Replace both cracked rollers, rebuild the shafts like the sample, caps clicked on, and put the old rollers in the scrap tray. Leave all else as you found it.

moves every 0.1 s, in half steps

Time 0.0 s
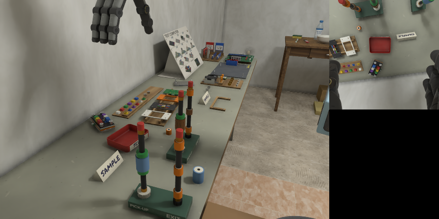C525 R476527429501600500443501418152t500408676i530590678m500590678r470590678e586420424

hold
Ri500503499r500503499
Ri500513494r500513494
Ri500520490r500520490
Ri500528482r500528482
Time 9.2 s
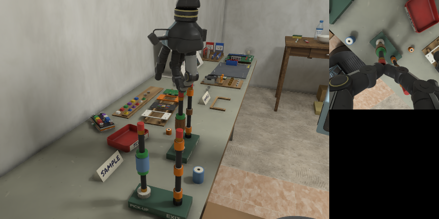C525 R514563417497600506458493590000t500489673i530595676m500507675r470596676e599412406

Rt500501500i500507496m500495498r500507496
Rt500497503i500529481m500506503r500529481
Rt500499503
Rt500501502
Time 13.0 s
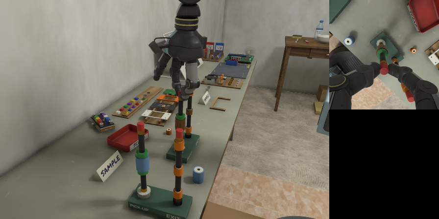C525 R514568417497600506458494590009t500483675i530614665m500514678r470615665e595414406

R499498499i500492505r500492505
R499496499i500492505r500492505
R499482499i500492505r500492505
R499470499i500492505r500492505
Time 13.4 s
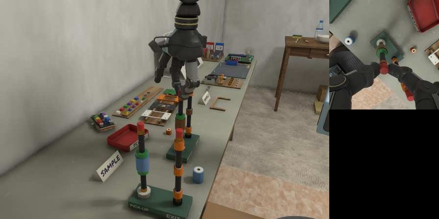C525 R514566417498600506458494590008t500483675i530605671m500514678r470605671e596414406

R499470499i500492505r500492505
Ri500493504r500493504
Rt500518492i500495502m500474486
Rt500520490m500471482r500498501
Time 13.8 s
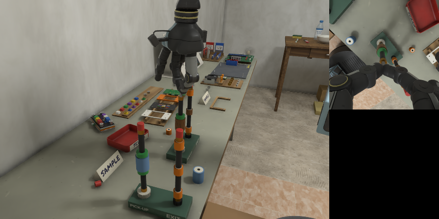C525 R514563417497600506458494590000t500488673i530597676m500505674r470598676e598412406

Rt500497503i500527481m500505504r500527481
Rt500499503m500503504r500527481
Rm500502503
Rt500503501i500509493
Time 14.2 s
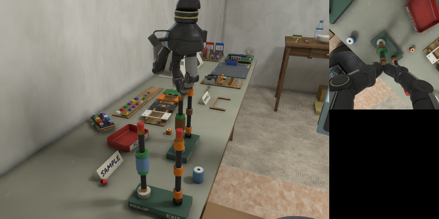C525 R514563417497600506458494590000t500486676i530623658m500508678r470623658e598413406

Rt500505500m500498500
Rt500509496i500499502m500488494r500499501
Rt500518491i500494505m500472485r500495504
Rt500515493i500493506m500476488r500493506
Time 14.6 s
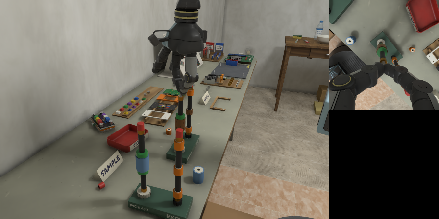C525 R514563417497600506458494590000t500489675i530621660m500507677r470621659e598413406

Rt500508496i500492506m500486494r500492506
Rt500501499i500492506m500496499r500492506
Rt500500499i500492506m500497499r500492506
Ri500492505m500498499r500493505
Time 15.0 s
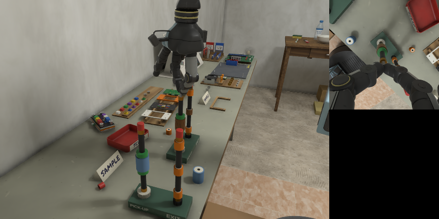C525 R514563417497600506458494590000t500487676i530612667m500507678r470612666e598413406

Rt500501499i500492505r500494504
Ri500496502
Ri500501500r500499501
R501498501t500501499i500503499m500498499r500501499
R501490501t500497500i500508495m500504500r500507496
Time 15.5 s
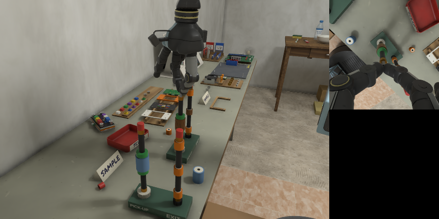C525 R514563417497600506458494590000t500487675i530610668m500507678r470609669e598412406

R500482500t500491500i500512491m500512501r500513491
R500480500t500489500i500512490m500515501r500514490
R500484500i500510491r500510492
Rt500495500i500506495m500506500
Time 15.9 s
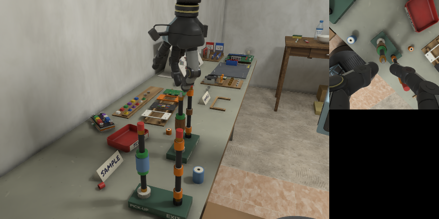C525 R514560417497600506458494590021t500477675i530622658m500521678r470623658e601412405

Rm500501500
Rt500500501
Rt500501500
hold
Rt500494503m500506502
Rt500473507m500526506
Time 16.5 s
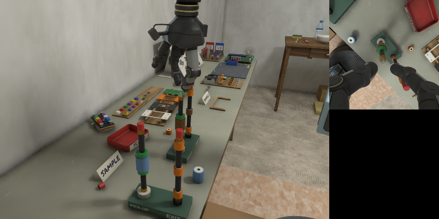C525 R514560417497600506458494590023t500476676i530625657m500522679r470625657e601412405

Rt500451506m500551504
Rt500443499m500559498
Rt500452494m500545494
Rm500524494
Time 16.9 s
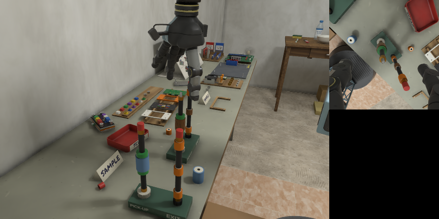C525 R514560417497600506458494590136t500422681i530625657m500582681r470625657e601412405

Rt500485495
hold
R500498500t500499498m500500499
R496490496t500503499m500496500
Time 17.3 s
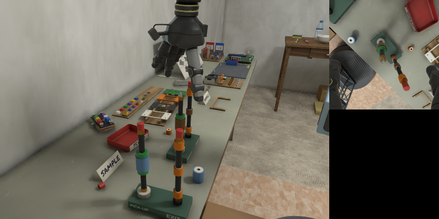C525 R514560417497600506458494590152t500408677i530625657m500590678r470625657e601411405

R490480493t500507499m500493499
R483482489500508500500t500509500m500491500
R476494485499520499500t500510500m500490500
R464508476497530500500t500510500m500490500
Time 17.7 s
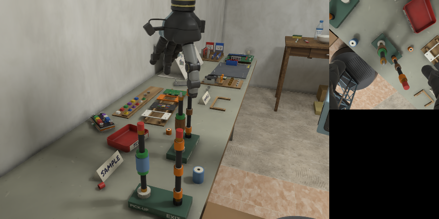C525 R511557415498600506463494593138t500418676i530625657m500579678r470625657e600412405

R450514468497534500500m500489500
R444516463497536500500t500506500m500489500
R442518463497538500500t500506500m500489500
R442518463497538500500t500507499m500489500
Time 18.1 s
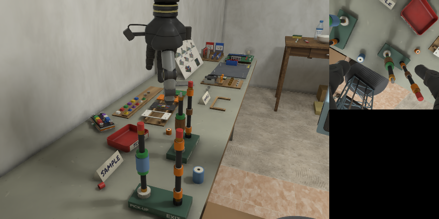C525 R500560408499600504488496599117t500426677i530625657m500566678r470625657e590416401

R442516463499538501500t500507499m500489500
R443516461499536501500t500508499m500488500
R443516461497536500500t500508500m500488500
R443518464497538500500t500509500m500488497
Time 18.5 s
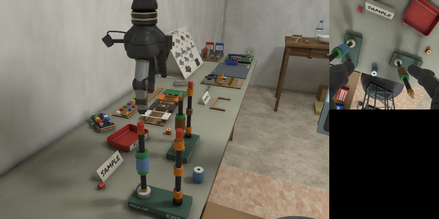C525 R489563400501600503514497599094t500435676i530625657m500552678r470625657e579422397

R443518464499538501500t500509500m500489491
R444520463499538501500t500509500m500489487
R447522465497538503500t500509500m500490485
R450528468497536503500t500509500m500490490
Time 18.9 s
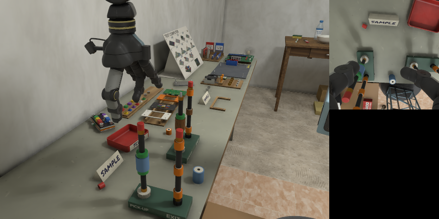C525 R477568392501600502541498591069t500444676i530625657m500537665r470625657e570429391

R453532471499536501500t500510496m500490495
R456536471499538501500t500511490m500490498
R459540474499538501500t500512485m500494499
R463546475497534503500t500511485m500496500
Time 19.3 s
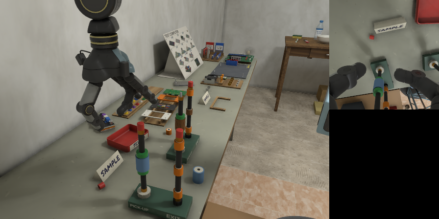C525 R468575387501600501563499577044t500458668i530625657m500526660r470625657e561437385

R463554475497530503500t500510490
R463572478499520501500t500508495
R466590478t500506499
R473604482t500505501
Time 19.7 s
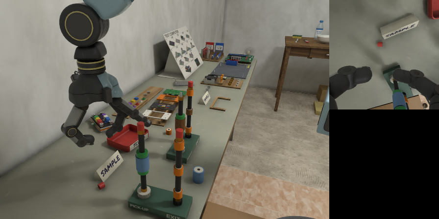C525 R461589382501600500574499567032t500469657i530625657m500524660r470625657e552448381

R483608489t500505501
R493604496
R499598499
R500576500
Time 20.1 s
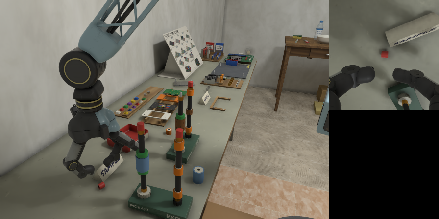C525 R458610380501600500574499567028t500473658i530625657m500524660r470625657e542461379

R501554501
R501526501
hold
hold
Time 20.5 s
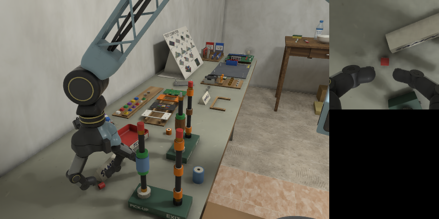C525 R458617380500600500574500568027t500474658i530625657m500524660r470625657e539465379

hold
R500500500
R500502500500502500500
R499506501500506500500
R496512504500512500500
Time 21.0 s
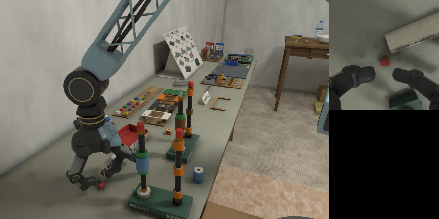C525 R458618380500600500576500566027t500474658i530625657m500524660r470625657e539465378

R494518506500516500500
R497524506500514500500
R499526504500508500500
R500526503
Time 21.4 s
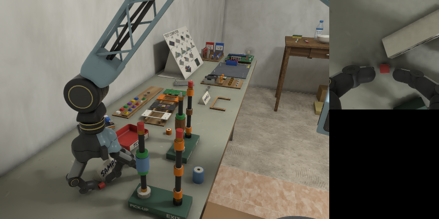C525 R457623381500600500581500559027t500474658i530625657m500524660r470625657e537469377

R499520501
R500512500
R500504500
hold
hold
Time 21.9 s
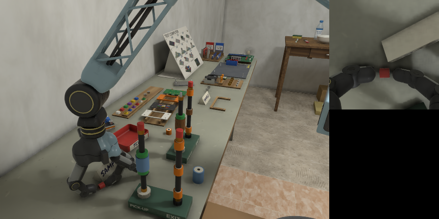C525 R457625381500600500581500559027t500474658i530625657m500524660r470625657e536471377

Rt500499500m500499500
Rt500503500m500495500
Rt500504500
Rm500495500
Rt500504500m500495500
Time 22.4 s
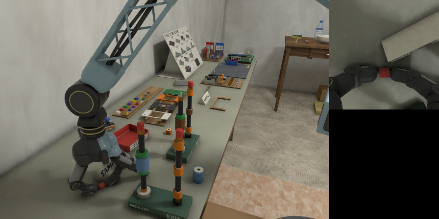C525 R457625381500600500581500559019t500477658i530625657m500519660r470625657e536471377

Rt500503500m500495500
Rt500504500m500495500
Rt500504500m500495500
Rt500500499i500499501m500498499
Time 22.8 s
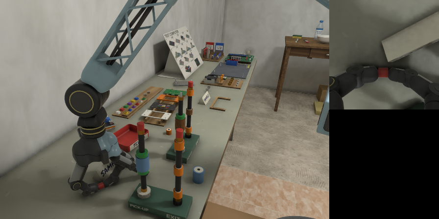C525 R457625381500600500581500559013t500479659i530625657m500516661r470625657e536471377

Rt500501498i500495504m500496497r500497503
Ri500493506m500495497r500493506
Rt500504498i500493506m500494497r500492507
Ri500492506m500495498r500492506
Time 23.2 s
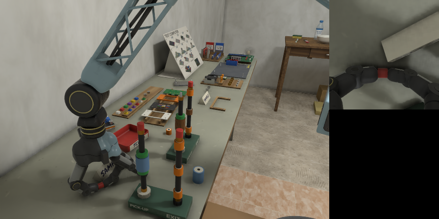C525 R458625381500600500581500559012t500479657i530620661m500514660r470620662e536471377

Ri500492506r500492506
Rt500503499i500492506r500493505
Ri500492506r500492506
R499500499
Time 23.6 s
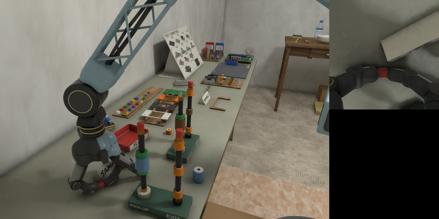C525 R458625381501600501581499559012t500479658i530615665m500515660r470615665e536471377

R499494499i500492505r500492505
R499490499
R500486500i500493504r500495503
R501484501i500492504r500493504
